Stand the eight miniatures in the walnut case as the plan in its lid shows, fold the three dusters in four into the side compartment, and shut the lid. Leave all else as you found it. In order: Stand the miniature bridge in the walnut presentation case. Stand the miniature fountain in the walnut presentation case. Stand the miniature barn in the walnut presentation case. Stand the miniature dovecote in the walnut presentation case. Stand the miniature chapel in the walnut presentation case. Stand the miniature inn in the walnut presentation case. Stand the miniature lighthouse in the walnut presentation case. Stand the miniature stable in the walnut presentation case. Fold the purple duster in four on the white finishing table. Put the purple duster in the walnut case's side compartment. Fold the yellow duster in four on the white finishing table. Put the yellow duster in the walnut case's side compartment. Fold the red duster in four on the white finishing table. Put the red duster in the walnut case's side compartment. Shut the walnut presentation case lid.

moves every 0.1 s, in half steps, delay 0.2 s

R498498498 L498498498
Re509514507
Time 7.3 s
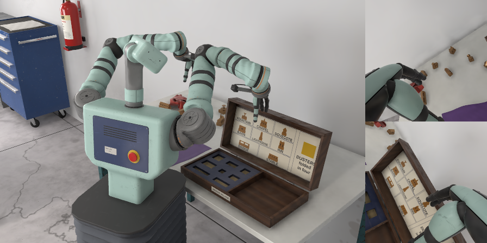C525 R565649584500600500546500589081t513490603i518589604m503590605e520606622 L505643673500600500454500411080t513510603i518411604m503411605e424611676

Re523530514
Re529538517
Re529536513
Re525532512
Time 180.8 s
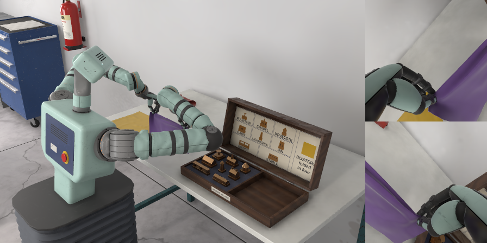C525 R499693651500600500576500565000t512537602i519547605m503547604e520668574 L462693694499600500424499435000t515463603i519452605m504458602e381641717

R524516522 L524516522
R524516520 L522516520
R524518518e491534509 L522518520502500498500
R522520518 L522520518
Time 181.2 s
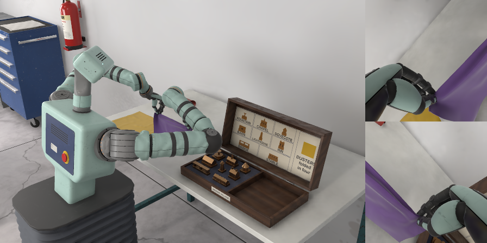C525 R504697656499600500576501565000t512537602i519547605m503547604e519673576 L468697699499600499424499435000t515463603i519452605m504458602e384645717

R522522518 L522520518
R522522518 L522522520
R522522518 L520524518
R520524518 L518524518
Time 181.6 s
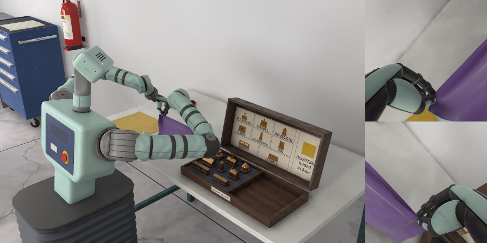C525 R510702660499600500576501565000t512537602i519547605m503547604e517678577 L473702703499600500424499435000t515463603i519452605m504458602e387649717

R521526516 L519524516
R519526516 L519524516
R519526516 L519526516
R519526514 L519526516
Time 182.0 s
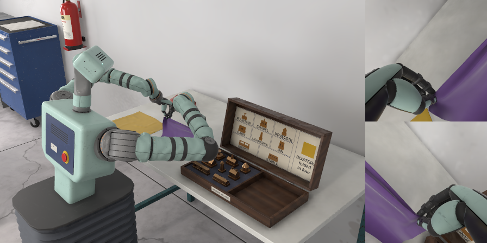C525 R515708664499600500576501565000t512537602i519547605m503547604e516682579 L478708707499600500424499435000t515463603i519452605m504458602e391653717

R517528514 L517528516
R517528514 L515528513
R517528514 L515528513e516516495
R517528514 L517528514
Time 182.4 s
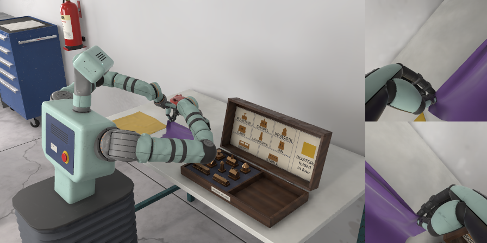C525 R519715668499600500576501565000t512537602i519547605m503547604e514685580 L482715711499600500424499435000t515463603i519452605m504458602e394658716

R517528514 L517526514
R519528516 L517526516m500504499
R519526516 L517524516
R517522514 L517522514
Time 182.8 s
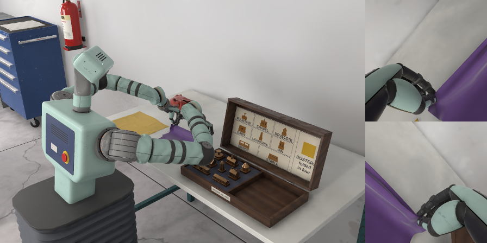C525 R523721672499600500576501565000t512537602i519547605m503547604e513688583 L486721714499600500424499435000t515463603i519452605m504458602e397662715

R517518514 L517516514t502473484
R515512511 L515512511i497522489
R511506509 L511508509
R509504507 L507504507m501504498
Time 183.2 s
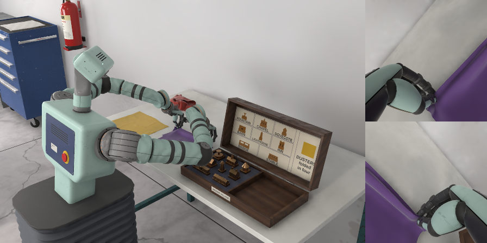C525 R527727675499600500576501565000t512537602i519547605m503547604e511689585 L490726718499600500424499435000t515463603i519452605m503459602e401665714

R506502505 L505500507
R502500502 L502500502
hold
L498496498
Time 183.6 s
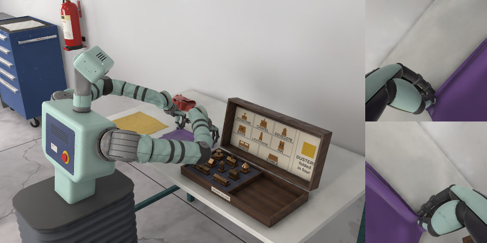C525 R529728677499600500576501565000t512537602i519547605m503547604e510689587 L492728720499600500424500435000t515463603i518452605m504459602e402666713

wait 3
Rt504522488i498483492m501494497 Lt502476487i498519491m499502498
Rt502507496i498495497m501502499 Lt500492496i499507497m499493501
Rt501488501i499509500m500511501 Lt498512501i499493500m499485503
Rt501481502i501513500m500513501 Lt498519502i500488500m500482503
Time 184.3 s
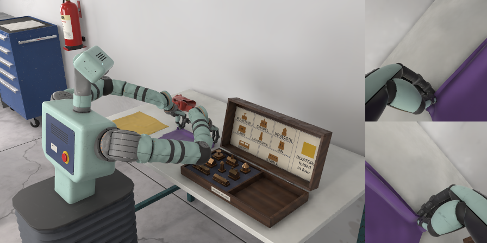C525 R529728677499600500576500565000t512537602i517547605m503547604e510689587 L493728720500600500424500435000t515463603i518452605m504459602e402666713

Rt501478503i501515501m500512502 Lt498522502i500486500m500484502
Rt500487502i501508501m500506501 Lt499513501i500491500m500492501
Rt500495500 Lt500504500i500497500m500497500
hold
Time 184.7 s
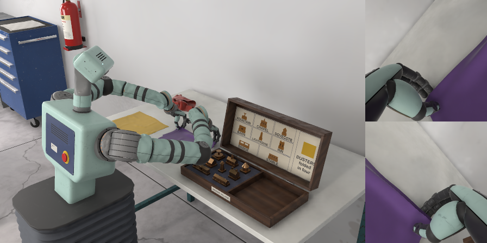C525 R529728677499600500576500565028t513519604i518560605m504560605e510689587 L492728720500600500424500435028t513481604i518441605m503440605e402666713

Rt500501500i500499500 Lm500501500
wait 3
R498488498t500499500i500501500 L498490498t500501500i500499500m500499500
R498480498t500497500i500503500m500503500 L498480498t500503500i500497500m500497500
R500470500500500498500 L498470500
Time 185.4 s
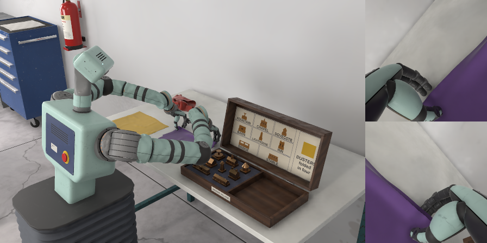C525 R529728677499600500576500565030t513518605i518561605m504561605e510689587 L492728720499600500424500435030t513482604i518439605m503440605e402666713

R498462500 L498462500t500503500m500497500
R492452495t500497500i500503500m500503500 L494452495t500503500i500497500m500497500
R487444489m500502500 L485446493
R478444482t500497500i500503500m500503500 L471446485t500503500i500497500m500497500
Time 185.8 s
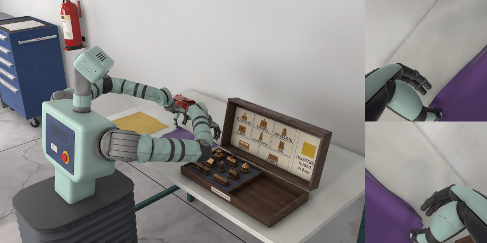C525 R529722677500600500576500565036t513515605i518563605m504564605e511686587 L492721720500600500424500435036t513485604i518436605m503436605e401662714

R468448475 L461448482498500500500
R462452473t500497500i500502500m500502500 L458450480t500502500i500498500m500498500
R462452471m500502500 L458450480500500500500t500502500i500498500m500498500
R464452471t500498500i500502500 L458452478t500502500e469466505
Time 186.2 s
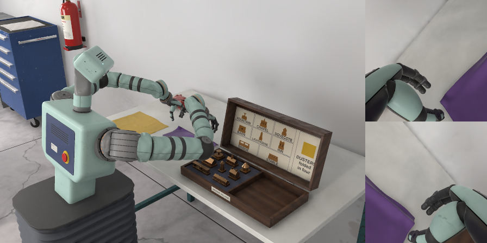C525 R524710673501600500576499565042t512513605i518566605m504567606e514682584 L486711717500600500424500435042t513488604i518433605m503433605e394655716

R464454473t500498500i500502500m500502500 L458454478t500502500i500498500m500498500e470462503
R464454473 L458456480t500502500e468470503
R466456473t500498500i500502500 L460458480t500502500i500498500
R470462477m500501500 L465460483m500499500
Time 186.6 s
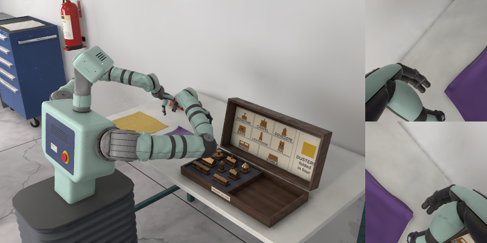C525 R516701667501600501576499565046t512510605i518569605m503569605e516678582 L477701713501600500424501435046t512490604i518431605m503431605e385648718

R474468480m500501500 L469466485
R478472482 L475472488
R481476486 L479476488
R487482489 L483482490
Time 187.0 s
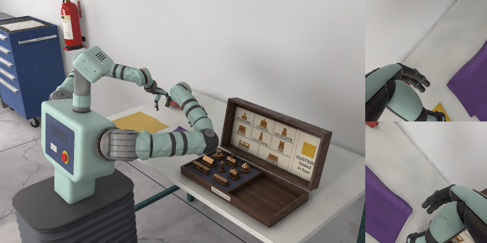C525 R510693663501600500576499565049t512509605i518570605m503570605e517672580 L470693710501600500424501435048t512491604i518430605m503430605e380643718

R491486491 L488486495
R494490495 L494490495
R496494498
hold
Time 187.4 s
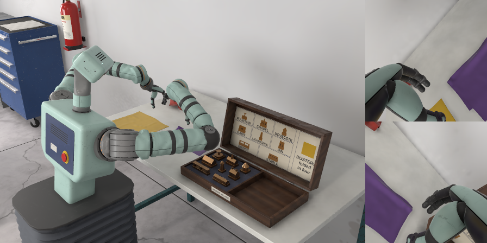C525 R508690661501600500576500565049t512509605i518570605m503570605e518670580 L467690708500600500424500435048t512491604i518430605m503430605e378642717

hold
L502502498
L506508501t500498500i500503500m500502500
L512514503t501493500i500505500
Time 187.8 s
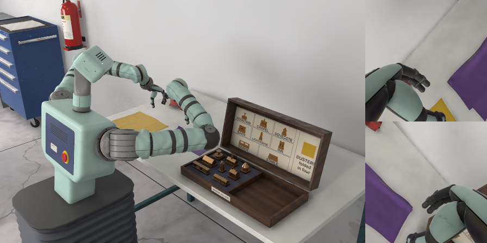C525 R507690661500600500576500565049t512509605i518570605m503570605e518669580 L467690708500600500424500435048t512491604i518430605m503430605e378642718

L518520504t500497500i500502500
L522528504t500498500i500501500
L526532504t500490499i500507500m500505500
L528534506t500499500i500502500m500502500
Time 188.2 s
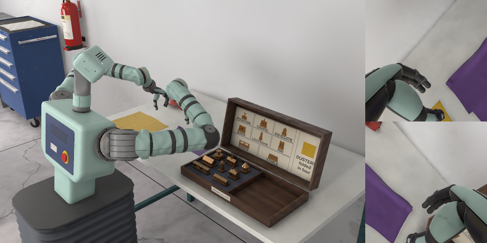C525 R507690661500600500576500565049t512509605i518570605m503570605e518669580 L471696710500600500424500435042t513487604i518433605m503432605e382645718

L530538507t500496500i500505500m500505500
L530538507t500497500i500504500m500505500
L530538507m500508500
L532538507i500504500m500505500
